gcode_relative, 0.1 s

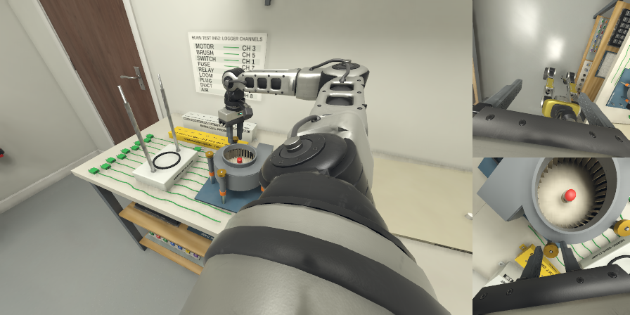R 303 -582 155, 0 0 -100, 41 91 0, 35. L 300 164 442, 0 0 -100, 0 -100 0, 110. Base. Head -66 38. Camera 75 -79 493, 32 -72 -61, -91 -41 0

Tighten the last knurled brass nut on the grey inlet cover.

T1 G91 G1 X-0.4 Y-0.2 Z0.0 A0.0 B0.0 C-4.5 S34.9
